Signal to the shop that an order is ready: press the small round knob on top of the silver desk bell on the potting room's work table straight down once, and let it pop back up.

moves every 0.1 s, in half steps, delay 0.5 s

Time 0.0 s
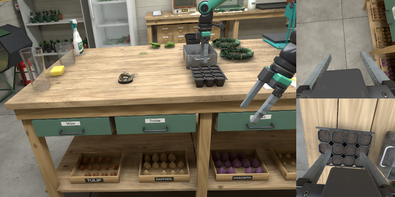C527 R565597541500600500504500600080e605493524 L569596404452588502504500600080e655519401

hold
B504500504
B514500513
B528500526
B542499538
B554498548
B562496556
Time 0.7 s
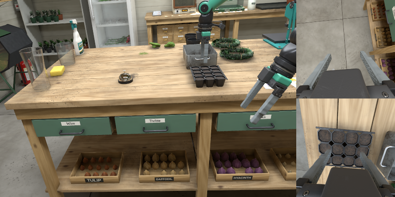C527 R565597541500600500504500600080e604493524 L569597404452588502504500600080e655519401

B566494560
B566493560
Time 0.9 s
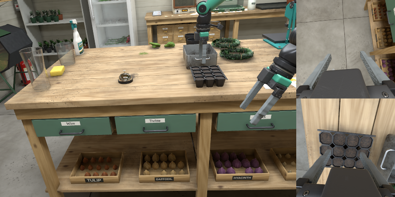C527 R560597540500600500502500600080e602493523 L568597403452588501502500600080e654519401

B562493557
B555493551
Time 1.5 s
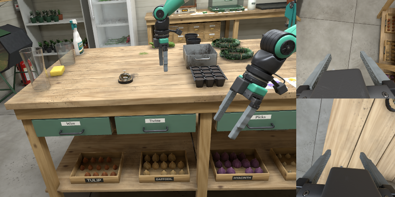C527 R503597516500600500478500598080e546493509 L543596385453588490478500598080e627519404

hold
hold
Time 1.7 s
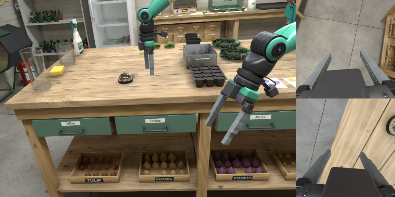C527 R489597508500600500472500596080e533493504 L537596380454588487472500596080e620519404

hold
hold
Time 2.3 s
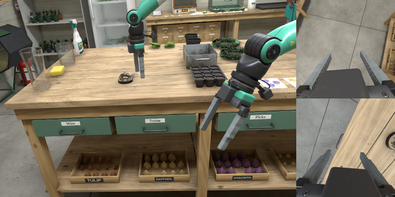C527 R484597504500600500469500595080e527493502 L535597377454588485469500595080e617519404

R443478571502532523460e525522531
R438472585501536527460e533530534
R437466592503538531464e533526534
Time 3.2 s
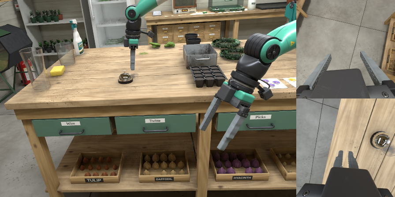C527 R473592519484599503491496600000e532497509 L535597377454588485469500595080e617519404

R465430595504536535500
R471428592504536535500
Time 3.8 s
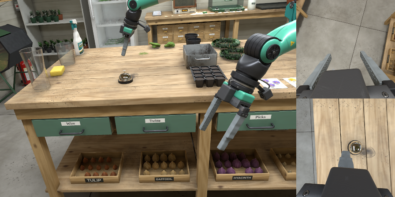C527 R462580541462592513523495597000e539502514 L535597377454588485469500595080e617519404

R498492510501504504500
hold
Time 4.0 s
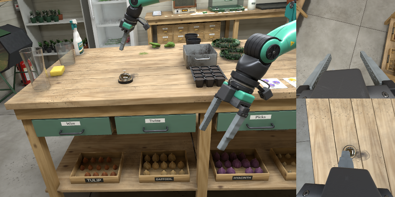C527 R459575548455588518532497595000e542503516 L535597377454588485469500595080e617519404

hold
hold
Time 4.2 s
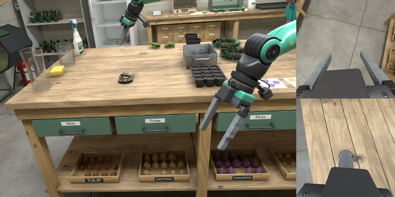C527 R458571552451585521538499593000e542504516 L535597377454588485469500595080e617519404

hold
R500508500e500506500 L500508500e500506500
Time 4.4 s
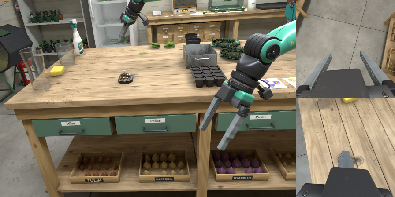C527 R458568555449583522541500591000e543504517 L535597377454588485469500595080e617519404

R500520500e500520500 L500520500e500520500
R500538500e500536500 L500540500e500538500
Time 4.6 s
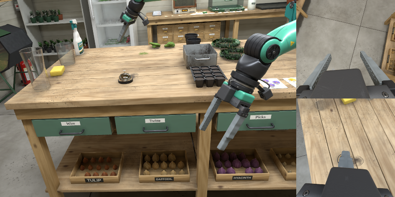C527 R458568555449583523541500591000e544504516 L535597377454588485469500595080e617519404

R500556500e498550500 L500556500e498550500
R500568500e496554501 L500568500e496558499
R500568500e498556502 L500568500e496560499
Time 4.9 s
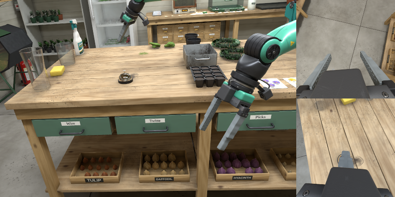C527 R458568555449583523541500591000e544504516 L535597377454588485469500595080e617519404

R500566500e498558502 L500566500e498560500
R500562500e500560500 L500562500e500560500
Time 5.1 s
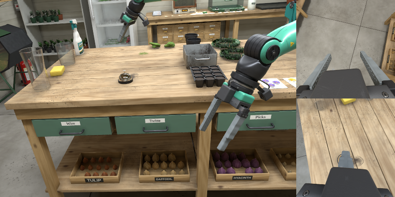C527 R458570555449583523541500591000e543506516 L535598377454588485469500595080e617521404

R500562500e500560500 L500562500e500560500
R500558500e500560500 L500558500e500560500
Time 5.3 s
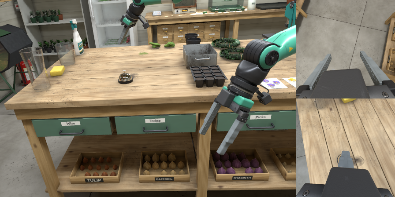C527 R458574555449583523541500591000e543510517 L535602377454588485469500595080e617525403

R500556500e500560500 L500556500e502560500
R500558500e500560500 L500558500e502560500
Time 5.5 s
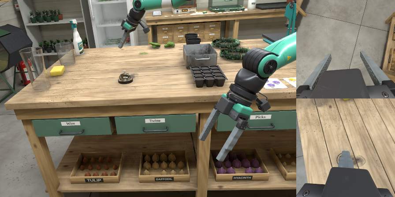C527 R458580555449583523541500591000e543515517 L535608377454588485469500595080e616530403

R500558498e500560500 L502558500e502560500
R500550498e502560498 L500550500e504560501
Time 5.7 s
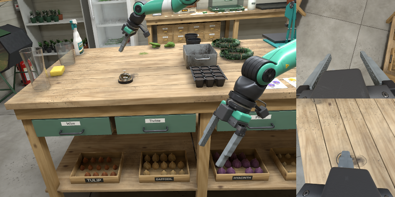C527 R458583555449583523541500591000e543517517 L535611377454588485469500595080e616532403

R500536500e502550498 L500536500e506548501
L500518500
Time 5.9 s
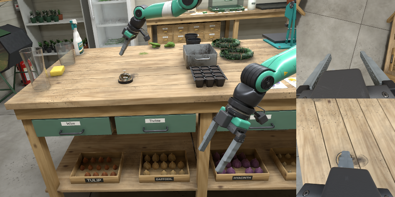C527 R458589555449583523541500591000e543524517 L535617377454588485469500595080e616539403

hold
R500502500
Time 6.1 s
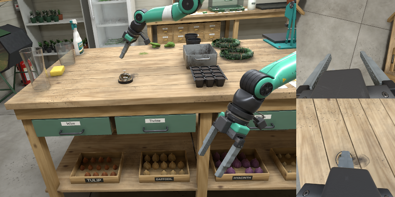C527 R458593555449583523541500591000e543528517 L535621377454588485469500595080e616543403

hold
hold
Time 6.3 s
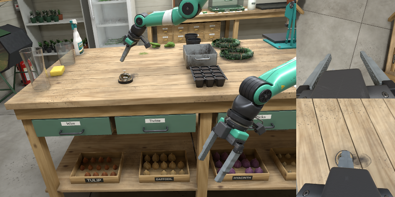C527 R458597555449583523541500591000e543533516 L535625377454588485469500595080e617548403

hold
R502514498
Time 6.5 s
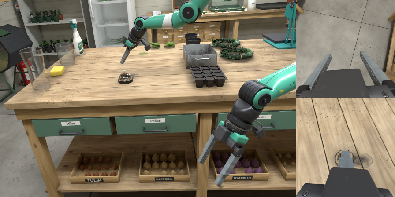C527 R458599555449583523541500591000e544535516 L535627377454588485469500595080e617549404

R504530499
R505544497
R504548499
R502544498
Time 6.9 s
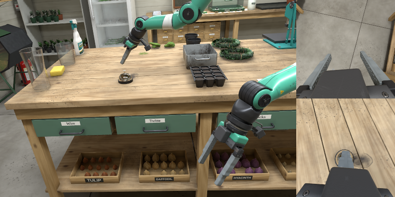C527 R458599555449583523541500591000e544535516 L535627377454588485469500595080e617549404

R502540498
R502532500
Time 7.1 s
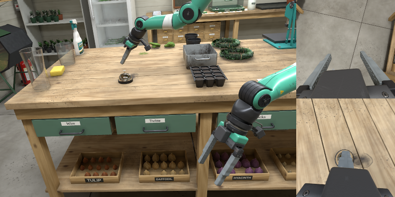C527 R458599555449583523541500591000e544535516 L535627377454588485469500595080e617549404

R500526500
hold
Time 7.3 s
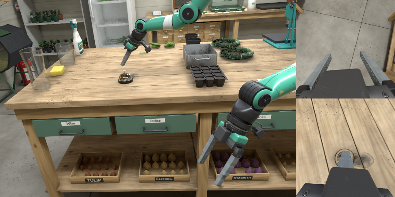C527 R458603555449583523541500591000e543534517 L535627377454588485469500595080e617549404

hold
R505510497500500498500
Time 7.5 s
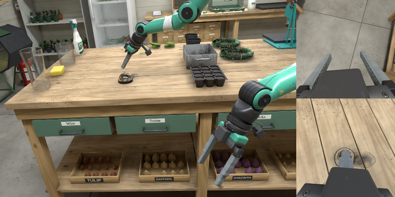C527 R458606555449583523541500591000e542533517 L535627377454588485469500595080e617549404

hold
hold
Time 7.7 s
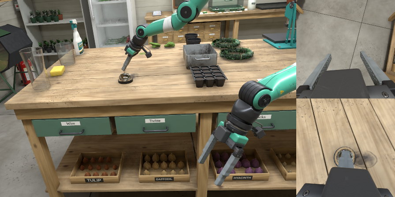C527 R458609555449583523541500591000e541532518 L535627377454588485469500595080e617549404

hold
R504494499
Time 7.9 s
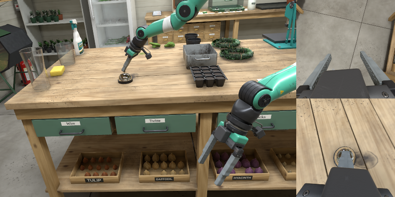C527 R458609555448582523541500591000e540532518 L535627377454588485469500595080e617549404

R505478497
R509452495501498504500
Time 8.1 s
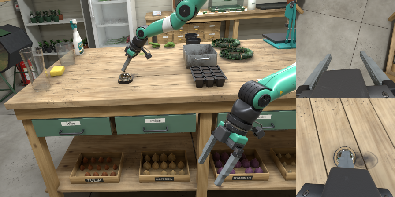C527 R458609555448582523541500591000e540532518 L535627377454588485469500595080e617549404

R516432493506498511540
R531420485509500520540
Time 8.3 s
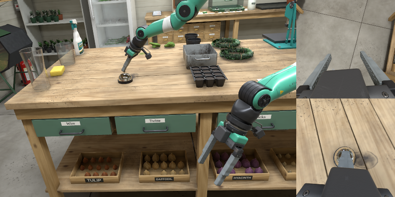C527 R458609555449582524541500591000e540532518 L535627377454588485469500595080e617549404

R551420478512500524540
R566428471512500526540
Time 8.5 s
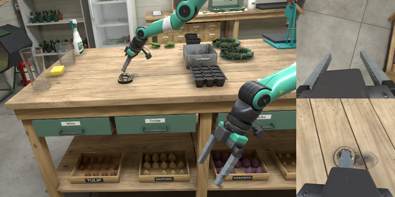C527 R458609555449583523541500591000e541533518 L535627377454588485469500595080e617549404

R573440466512500524540
R568454469508500522540
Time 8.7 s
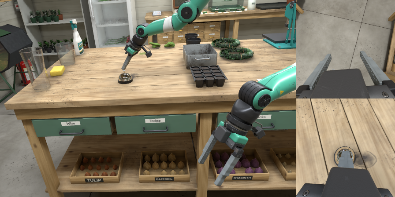C527 R459604555447582524541500591000e545536516 L535627377454588485469500595080e617549404

R556468473507500516529
R537480484504500511500
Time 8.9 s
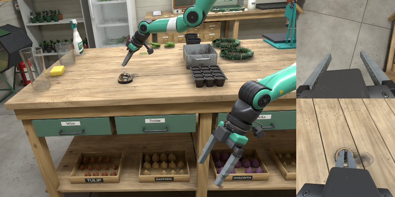C527 R462598553443578526541500591022e552541512 L535627377454588485469500595080e617549404

R520490491
hold
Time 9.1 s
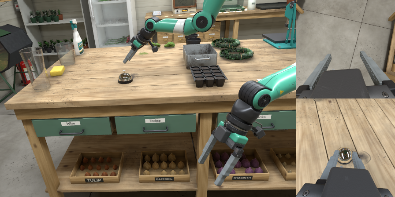C527 R467593551438573528541499591051e561545508 L535627377455588485469500595080e617549404

hold
hold
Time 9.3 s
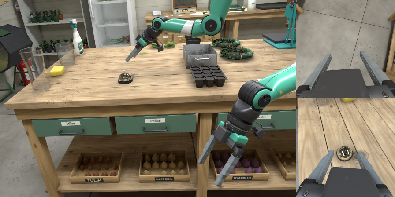C527 R472590549434569530541500591079e568547505 L535627377455588485469500595080e617549404

hold
hold
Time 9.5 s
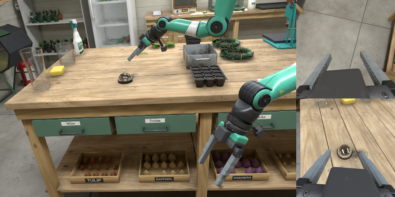C527 R475589548433568530541500591080e571548504 L535627377454588485469500595080e617549404

hold
hold
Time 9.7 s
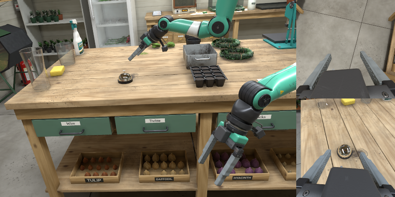C527 R475589547433567531541500591080e572548504 L535627377454588485469500595080e617549404

hold
hold
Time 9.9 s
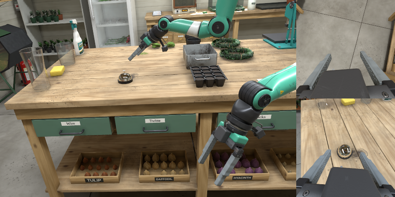C527 R475589547433567530541500591080e572548504 L535627377454588485469500595080e617549404

hold
hold
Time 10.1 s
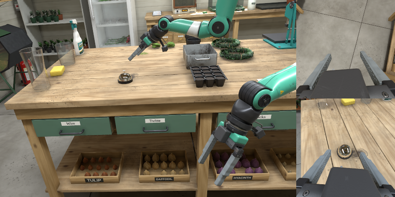C527 R475589547433567530541500591080e572548504 L535627377454588485469500595080e617549404

hold
hold
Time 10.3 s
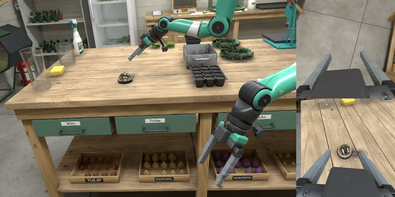C527 R475589547433567530541500591080e572548504 L535627377454588485469500595080e617549404

done
